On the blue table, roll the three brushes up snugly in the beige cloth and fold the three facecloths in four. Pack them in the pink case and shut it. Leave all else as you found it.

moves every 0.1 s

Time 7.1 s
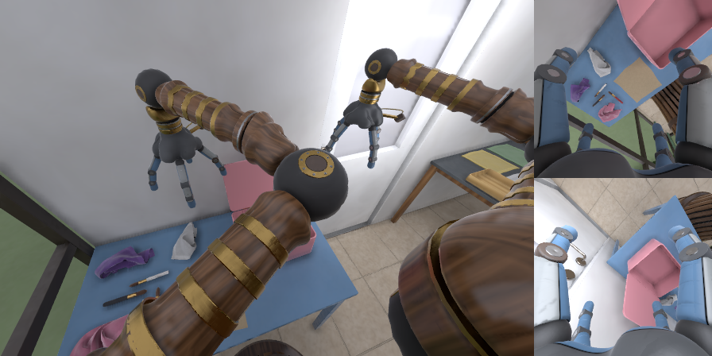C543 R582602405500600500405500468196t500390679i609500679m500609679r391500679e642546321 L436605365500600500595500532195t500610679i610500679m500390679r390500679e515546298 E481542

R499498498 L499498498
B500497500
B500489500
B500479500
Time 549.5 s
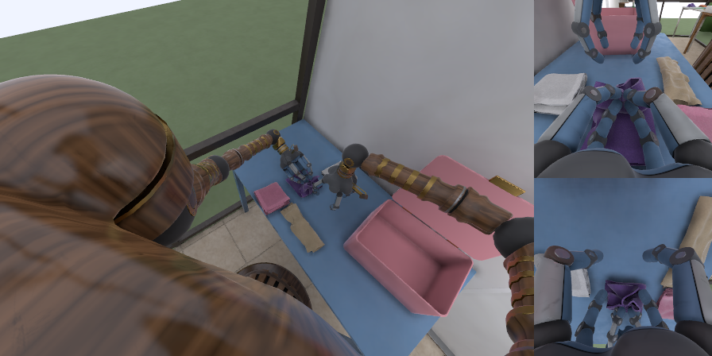C558 R574694350500600500401500512100t500440679i560500679m500560679r440500679e638598271 L550704375559530426458433439008t500514679i517501680m501486677r484501678e450643349 E535558

hold
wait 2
R500498499
R498499499502499502500t500506500i494500500m500494500r505500500 L500498498
R495501500506498506500t500511500i489500500m500488500r511500500
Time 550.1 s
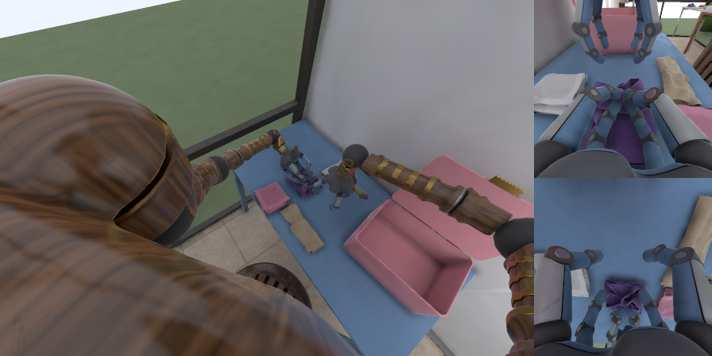C558 R573695350499600501401499511098t500442679i559500679m500559679r441500679e638599270 L550704375559530426458433439008t500514679i517501680m501486677r484501678e450643349 E535558

R494502501509497509500t500512500i488500500m500487500r512500500
R493502500510496509500t500512500i488500500m500487500r512500500
R493502500509497509500t500512500i488500500m500487500r512500500
R493502501509497510500t500512500i487500500m500488500r512500500
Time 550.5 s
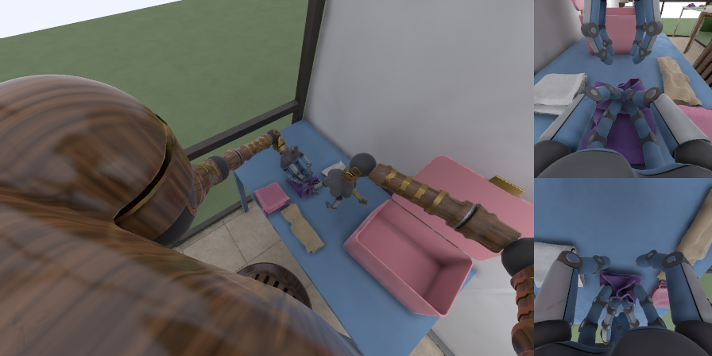C558 R570696351487598513401487505069t500456679i545500679m500544679r454500679e642604260 L550704375559530426458433439008t500514679i517501680m501486677r484501678e450643349 E535558

R493502501510496510500t500505500i494500500m500494500r510500500
R492502501510496509500t500504500i494500500m500495500r505500500
R492502501510497509500t500502499i497500499m500496499r502500499
R492503501510497509500t500505498i492500497m500492497r505500498
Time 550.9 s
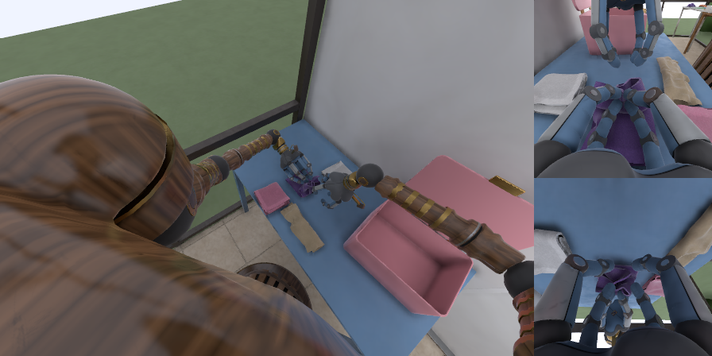C558 R565698353471592526404471496049t500465679i535500679m500534679r465500679e644612249 L550704376559530426458433439008t500514679i517501680m501486677r484501678e450643349 E535558

R493503501510497509500t500501500i499500500m500500499r501500500
R493503501509497510500m500502501
R493503501509496510500r499500501
R493502501510496509500
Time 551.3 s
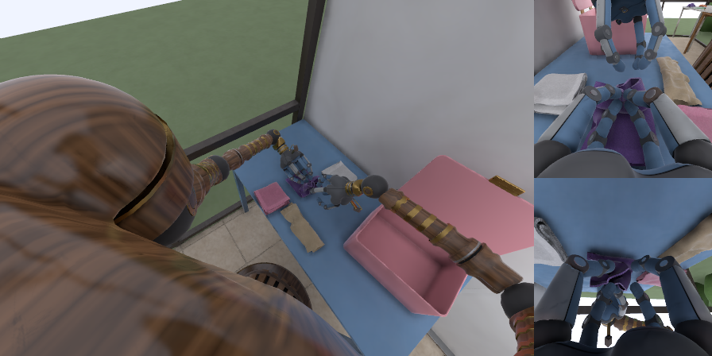C558 R562699354457582537410459486048t500466679i533500679m500534679r466500679e643620239 L550704376559530426458433439008t500514679i517501680m501486677r484501678e450643349 E535558

R494501500508498507500
R497500499
R499499499501500501500
hold
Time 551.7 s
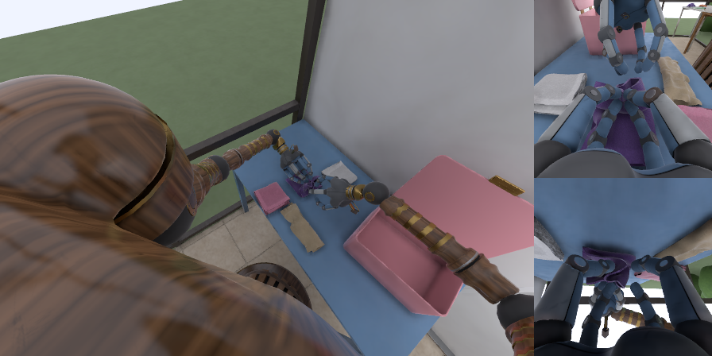C558 R560700355451577541413454481048t500466679i534500679m500534679r466500679e642623235 L550704376559530426458433439008t500514679i517501680m501486677r484501678e450643349 E535558

hold
R498502500
R496506502
R495507503
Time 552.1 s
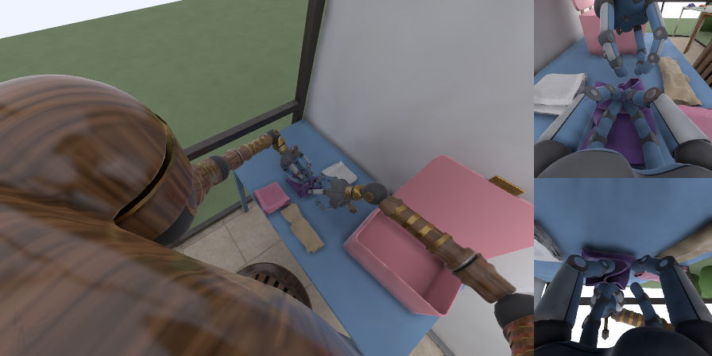C558 R559701355451576542413454481048t500466679i534500679m500534679r466500679e641624236 L550704376559530426458433439008t500514679i517501680m501486677r484501678e450643349 E535558

R494506503
R494507503
R495507503
R496507503
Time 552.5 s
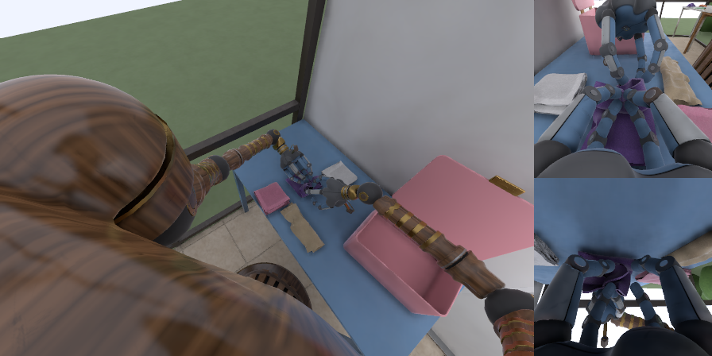C558 R557705357451576541413454481048t500466679i534500679m500534679r466500679e639626238 L550704376559530426458433439008t500514679i517501680m501486677r484501678e450643349 E535558

R496506502
R497503501
hold
hold
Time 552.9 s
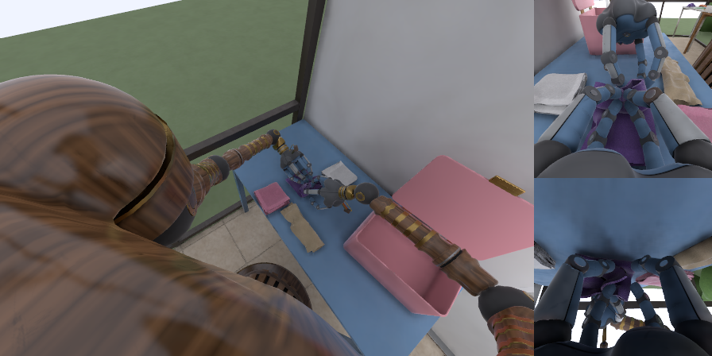C558 R556708358451577541413454481048t500466679i534500679m500534679r466500679e638627239 L550704376559530426458433439008t500514679i517501680m501486677r484501678e450643349 E535558

hold
Rt500505500i495500500m500494500r505500500
hold
Rt500505500i495500500m500494500r505500500
Rt500505500i494500500m500494499r505500500
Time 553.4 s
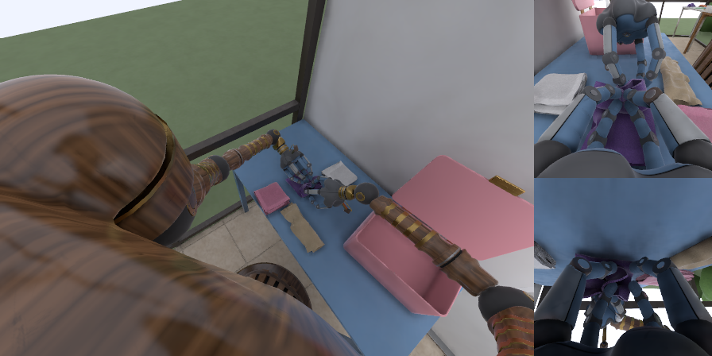C558 R556708359451576542413454481038t500471679i529500679m500529679r471500679e638627239 L550704376559530426458433439008t500514679i517501680m501486677r484501678e450643349 E535558

Rt500505500i495500500m500494499r505500500
Rt500505500i494500500m500494500r505500500
Rt500505500i494500500m500495500r505500500
Rt500505500i494500500m500495500r505500500
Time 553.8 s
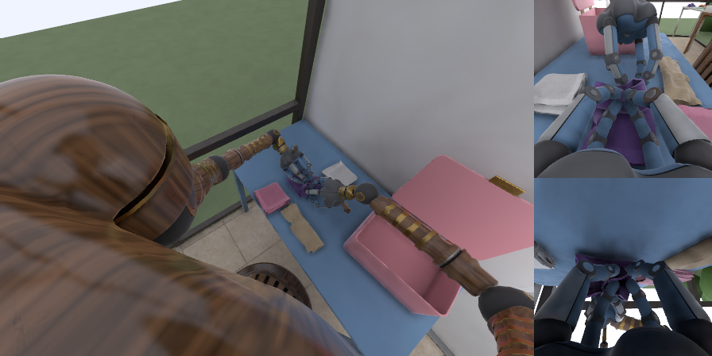C558 R556708359451576542413454481023t500479679i522500679m500521679r477500679e638627239 L550704376559530426458433439008t500514679i517501680m501486677r484501678e450643349 E535558

Rt500505500i494500500m500494500r505500500
Rt500505500i494500499m500495500r506500500
Rt500505500i494500499m500494500r506500500
Rt500505500i494500500m500494500r506500500
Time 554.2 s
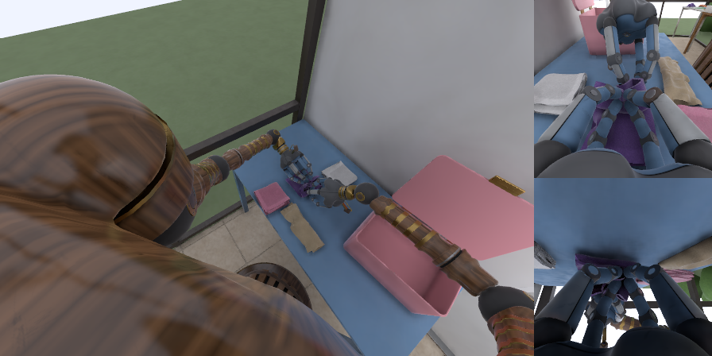C558 R556708359451576542413454481011t500485679i515500679m500515679r483500680e638627239 L550704376559530426458433439008t500514679i517501680m501486677r484501678e450643349 E535558

Rt500505500i495500500m500494499r506500499
Rt500506500i494500500m500493499r507500499
Rt500506499i493500499m500493499r508499499
Rt500508499i491500500m500493501r503499498
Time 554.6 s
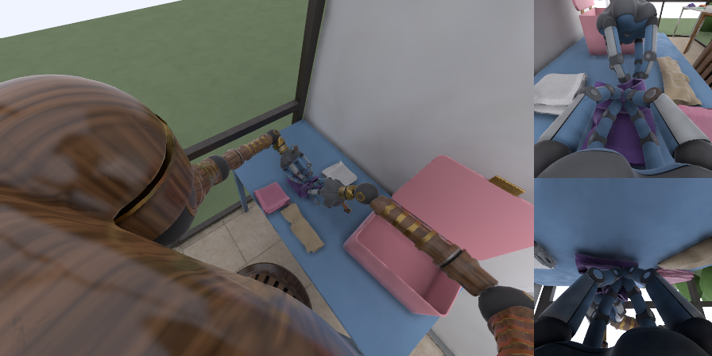C558 R556708359451576542413454481004t500487681i512500681m500511681r485501682e638627239 L550704376559530426458433439008t500514679i517501680m501486677r484501678e450643349 E535558

Rt500509498i490500499m500491500
Rt500506497i490500497m500491498r509498496
Rt500509494i487500494m501486493r515497494
Rt500513492i481500490m502481490r520498491
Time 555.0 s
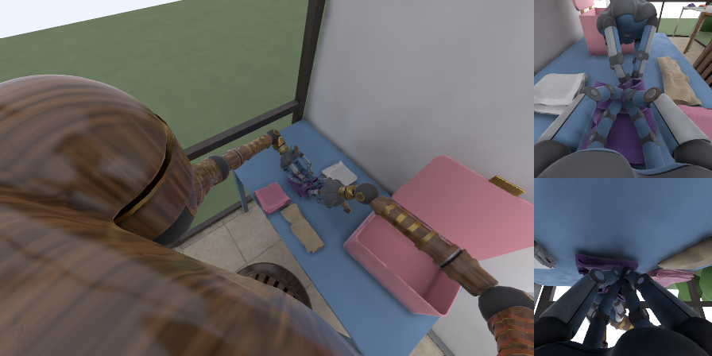C558 R556707359451576542413454481001t500487682i510498683m499507682r486501681e638627239 L550704376559530426458433439008t500514679i517501680m501486677r484501678e450643349 E535558

Ri480501490m502482490r520499490
hold
Ri481502490m501483491
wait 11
R503495498499496498500
R506492498498492497500
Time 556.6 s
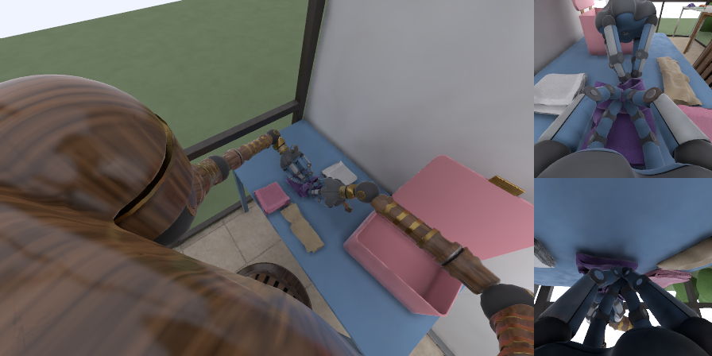C558 R557707358451578539413456478000t500487682i509498683m499507682r486501682e638626240 L550704376559530426458433439008t500514679i517501680m501486677r484501678e450643349 E535558

R507490498497491497500
R506491497497491496500
R506490498498491496500
R505491498498491497500
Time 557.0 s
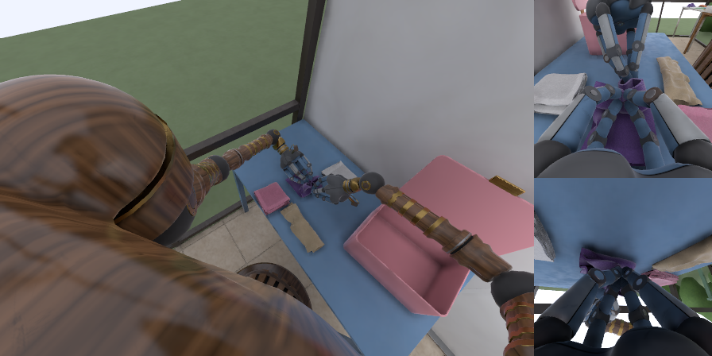C558 R559703357450582529414459468001t500487682i509498683m499507682r486501682e641618246 L550704375559530426458433439008t500514679i517501680m501486677r484501678e450643349 E535558

R504494498498494498500
hold
hold
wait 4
R500499498
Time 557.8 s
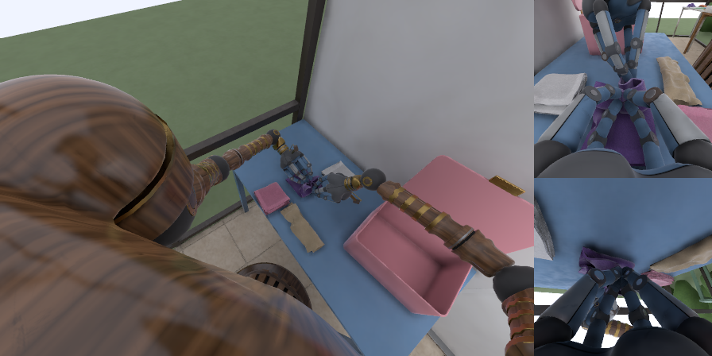C558 R560703357450583526415460465001t500487682i509498683m498507682r486501682e641616249 L550704375559530426458433439008t500514679i517501680m501486677r484501678e450643349 E535558

hold
hold
hold
R504494501501493497500 L499498499
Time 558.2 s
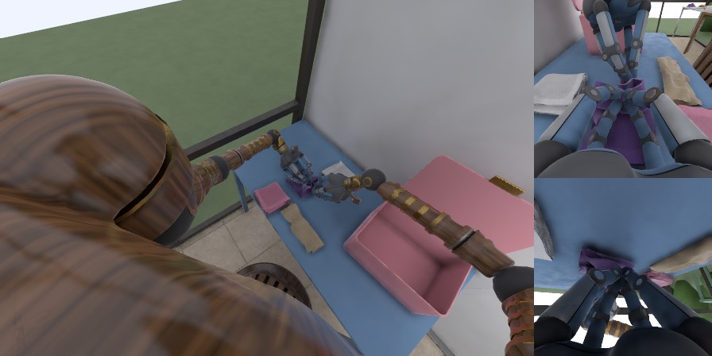C558 R560703357450583525415460464001t500487682i509498683m498507682r486501682e641616249 L550704376559530426458433439008t500514679i517501680m501486677r484501678e450643349 E535558

R508491503502486495500 L499498500
R509490504503484494500
R508491505503484494500 L499499500
R507491506503483494500 L498499500
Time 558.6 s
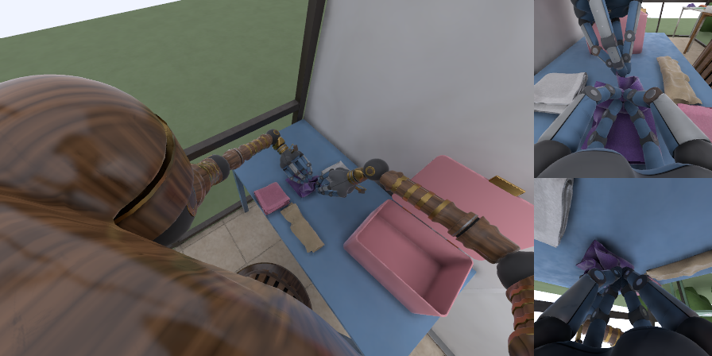C558 R564700359452586518422469445000t500487682i509498683m498507682r486501682e642610255 L550705376559530426458433439008t500514679i517501680m501486677r484501678e450643349 E535558

R507492507504483495500 L497498501
R506493508504484496500 L497498501499500499500
R506493509504484495500 L497498501
R505494510504483495500 L497499501
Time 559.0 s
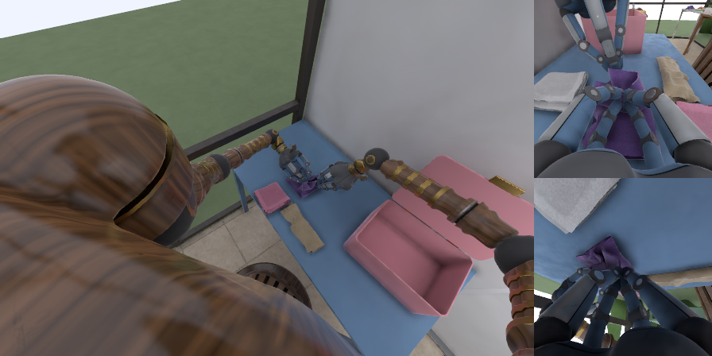C558 R567698363455589511437478426000t500487682i509498683m498507682r486501682e640605263 L548705377560529425458432440008t500514679i517501680m501486677r484501678e451642350 E535558

R504495512504483496500 L497499502
R503496513504484496500 L497498502
R503497514504484495500 L496498502499500499500
R501498513505484495500 L497498502
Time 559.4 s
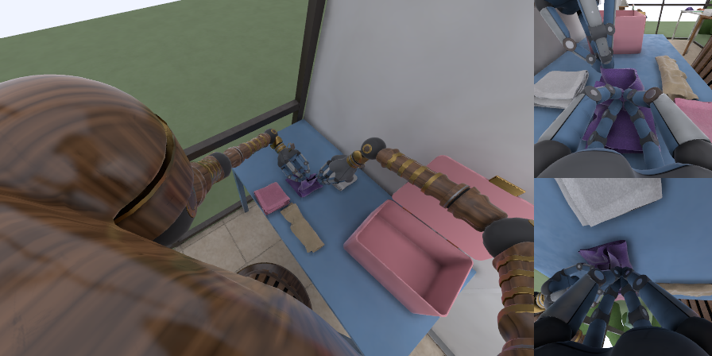C558 R569697369459591505460487409000t500487682i509498683m498507682r486500682e635602271 L547705379560528425457432441008t500514679i517501680m501486677r484501678e452642351 E535558

R499499514506484496500 L498498502
R498500513506484497500 L498498501
R497500512505485497500 L498498500
R498499507504491498500 L498498499
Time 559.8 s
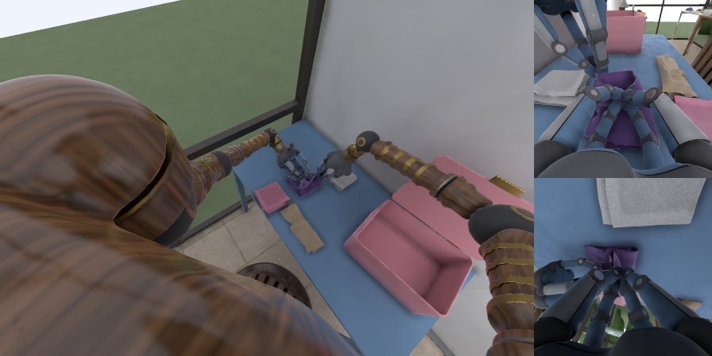C558 R568698375462593503480495402000t500487682i509498683m498507682r485500682e629600279 L546705380560528425457432440008t500514679i517501680m501486677r484501678e453641352 E535558

R499498502502497499500
hold
hold
L500498498
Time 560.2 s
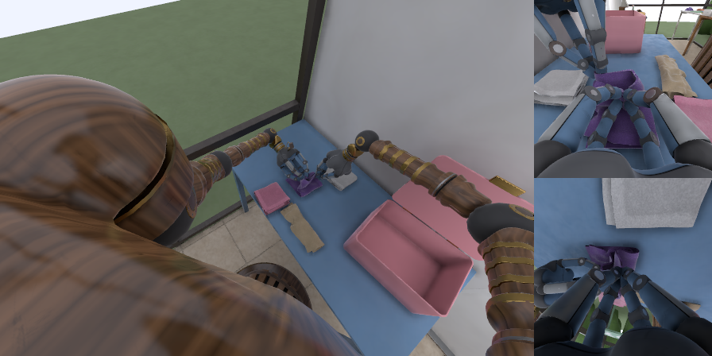C558 R568697376463593503483496402000t500487682i509498683m498507682r485500682e629600279 L546705380560528425457432440008t500514679i517501680m501486677r484501678e453641352 E535558

hold
R500499500499499502500 Lt500493495i489499493m499507496r509499495
R500500504498496504500 Lt500501498i497499497m499500499r502499498
R500500507497495505500 Lt500509499i505499499m499491501r493499500
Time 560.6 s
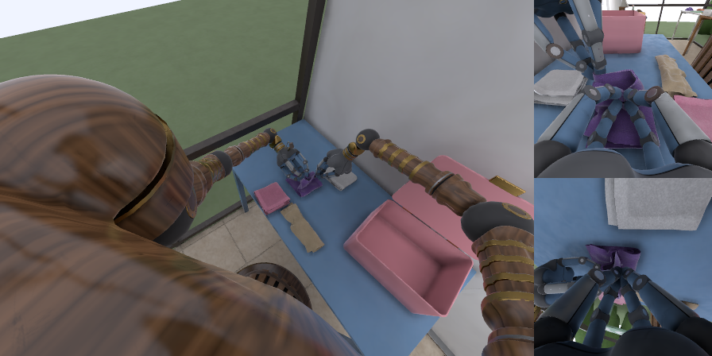C558 R568698377460592501485494401000t500487682i509498683m498507682r485500682e627601281 L546705380560528425457432440009t500515679i518501679m501486677r483500678e453641352 E535558

R500500508497495505500 Lt500511500i508499500m499488502r491500501
R500500508497495505500 Lt500510501i509500501m499488502r491500502
R499501507497495505500 Lt500504500i505500500m500494501r495500501
R499500504498496504500 Lt500501500i502500500m500499500
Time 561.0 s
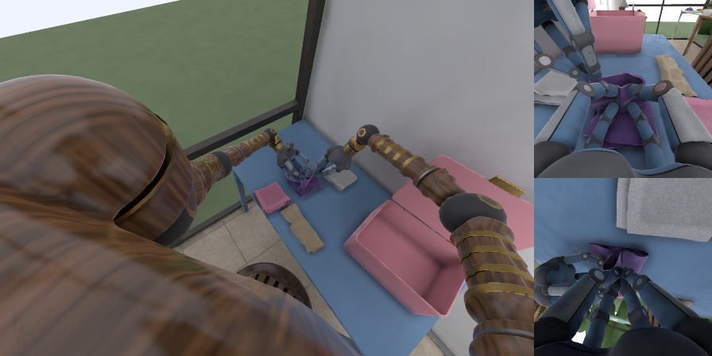C558 R567699381453588492495488401000t500487682i509498683m498507682r485500682e618603287 L546705380560528425457432440033t500526679i526500679m500474679r474500679e453641352 E535558

hold
hold
hold
hold
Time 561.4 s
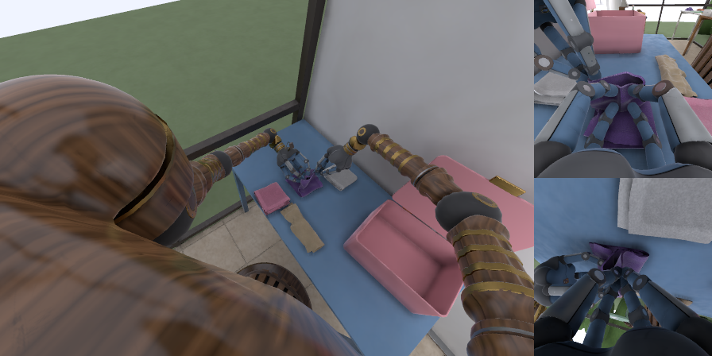C558 R567699381452587491496488401000t500487682i509498683m498507682r485500682e617603288 L546705380560528425457432440032t500526679i526500679m500474679r474500679e453641352 E535558

R500498499
hold
L499497498
hold
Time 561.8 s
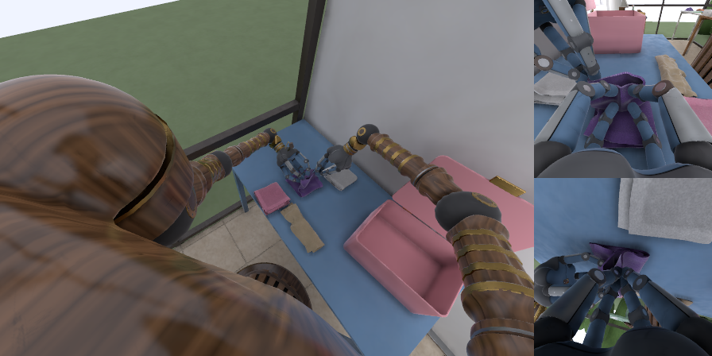C558 R567699381452587491496488401000t500487682i509498683m498507682r485500682e616603288 L546705380560528425457432440032t500526679i526500679m500474679r474500679e453641352 E535558

hold
hold
hold
R496500507500496501500 L493498505501497501500e497496504
R491502515501491502500 L486498511502493502500e485499500
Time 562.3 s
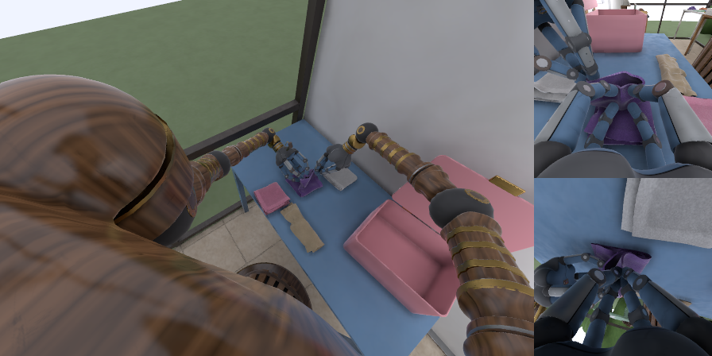C558 R567699383452587490498488401000t500487682i509498683m498507682r485500682e613603291 L545705381561528426458432439032t500526679i526500679m500474679r474500679e451640352 E535558

R485502516503491500500 L482498516503490503500
R484502513505494498500 L482498515504489505500
R486502512507495496500 L483496513506487506500
R487503510508495494500 L483494511506485506500
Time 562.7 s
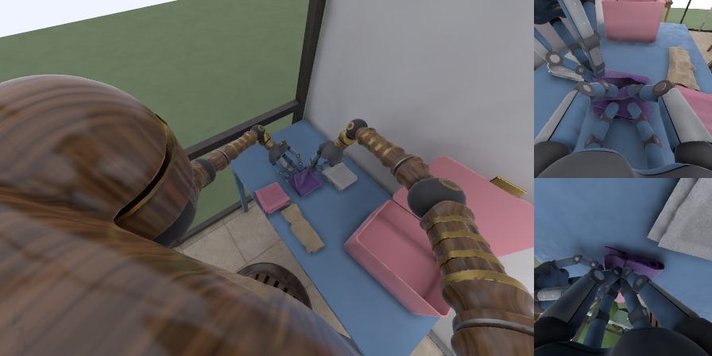C559 R560702390456589491510495401000t500487682i509498683m498507682r485500682e602602297 L537706389572539442477435428032t500526679i526500679m500474679r474500679e438644345 E535558

R487503509509494493500 L482493510505485507500
R488503508509494494500 L482491511505486509500e472506480
R489504506509495494500 L481490510506487510500e473503483
R490505504508495493500 L481488509506488511500
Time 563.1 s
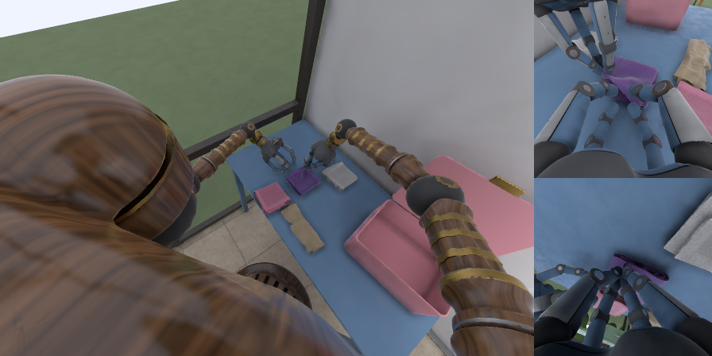C558 R556705395465594499519506402000t500487682i509498683m498507682r485500682e601601299 L529703396575553462502440420032t500526679i526500679m500474679r474500679e424648335 E535558

R491503503507495493500 L482486507505489511500
R492503503506495494500 L482484506505490512500
R495502502505496495500 L483483504505491513500
R497502500503497496500 L484481502504492514500
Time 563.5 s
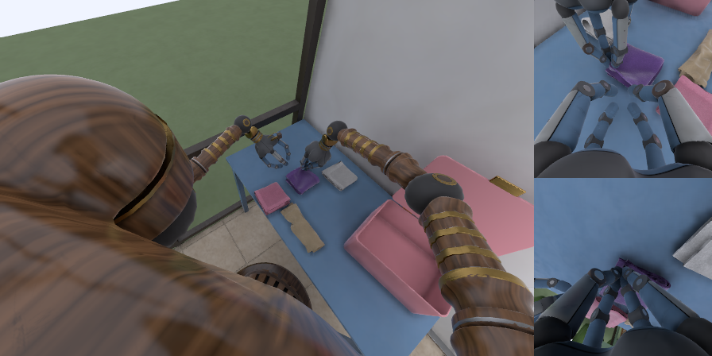C558 R553707397474596504526511404000t500487682i509498683m498507682r485500682e600600300 L521697399568570478526449418032t500526679i526500679m500474679r474500679e415648329 E535558

R497501500502497496500 L484480502504493514500
R496501500503497496500 L484480502504493514500e485486509
R496502500503497496500 L485481502504493514500e486484512
R497501500502497496500 L486482502504494513500
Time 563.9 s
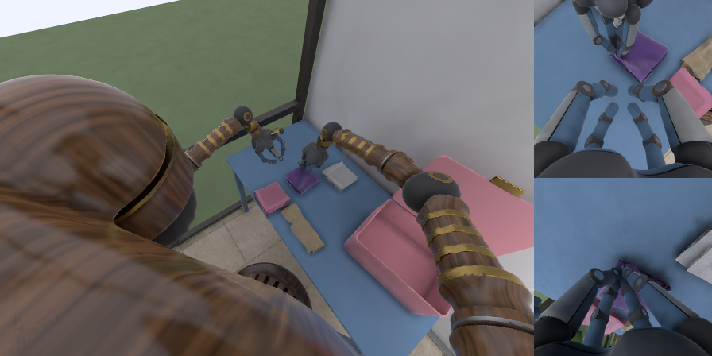C558 R552709398479598506532513406000t500487682i509498683m498507682r485500682e599600301 L513690402553584490544462419032t500526679i526500679m500474679r474500679e407643331 E535558

R499500500 L491488500502497508500
hold
L501498499
L501498499500500500500
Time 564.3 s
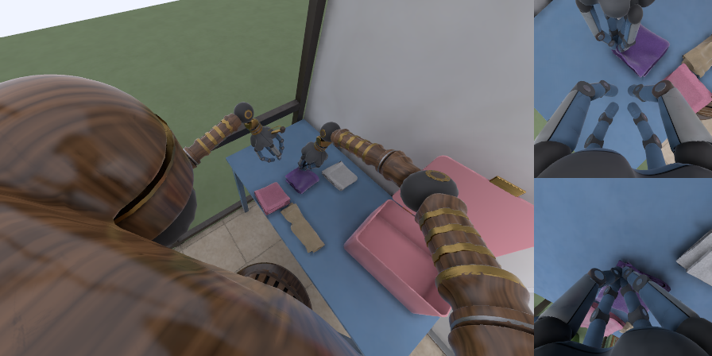C558 R552709398481598506532513406000t500487682i509498683m498507682r485500682e598600301 L512688402550586491548464420032t500526679i526500679m500474679r474500679e405640332 E535558

hold
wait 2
R500497498 L501499498
hold
hold
